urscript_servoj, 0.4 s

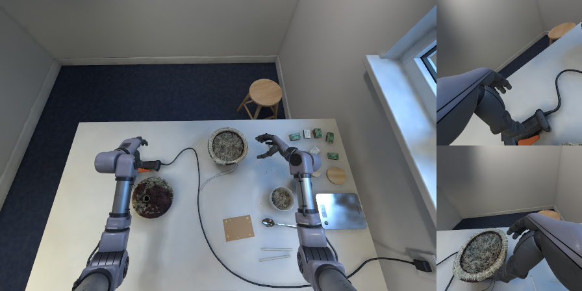R joints 3 11 96 50 -58 16, 509 -191 943, 1 74 -67, 99 -9 -8, 77, tips 15 1 125, 25 93 126, 5 93 126, -15 93 122, -37 91 108. L joints 1 16 97 15 -61 2, 491 360 921, 0 -1 -100, -100 1 0, 77, tips 15 -1 124, 25 -93 125, 5 -93 125, -15 -93 122, -37 -89 109. Torso joints 689. Base. Head 0 68. Camera 217 0 1697, 37 0 -93, 0 -100 0
servoj([0.0465, 0.1942, 1.6670, 0.8710, -1.0167, 0.2786]) # right
rq_move(50) # right
set_thumb([0.015, 0.001, 0.125]) # right
set_index([0.025, 0.093, 0.126]) # right
set_middle([0.005, 0.093, 0.126]) # right
set_ring([-0.015, 0.093, 0.122]) # right
set_little([-0.037, 0.091, 0.108]) # right
servoj([0.0157, 0.2754, 1.6999, 0.2700, -1.0657, 0.0350]) # left
rq_move(51) # left
set_thumb([0.015, -0.001, 0.124]) # left
set_index([0.025, -0.093, 0.125]) # left
set_middle([0.005, -0.093, 0.125]) # left
set_ring([-0.015, -0.093, 0.122]) # left
set_little([-0.037, -0.089, 0.109]) # left
set_torso([0.689])
set_base([0.000, 0.000, 0.0000])
set_head([-0.0014, 1.1880])

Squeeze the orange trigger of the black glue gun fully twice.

servoj([0.0429, 0.1921, 1.6701, 0.8686, -1.0151, 0.2794]) # right
set_index([0.024, 0.092, 0.126]) # right
set_middle([0.005, 0.092, 0.126]) # right
set_ring([-0.015, 0.092, 0.122]) # right
set_little([-0.037, 0.092, 0.108]) # right
servoj([0.0123, 0.2785, 1.7025, 0.2723, -1.0643, 0.0362]) # left
set_thumb([0.016, 0.000, 0.124]) # left
set_index([0.025, -0.092, 0.125]) # left
set_middle([0.005, -0.092, 0.125]) # left
set_little([-0.037, -0.093, 0.107]) # left
set_base([-0.016, 0.013, 0.0230])
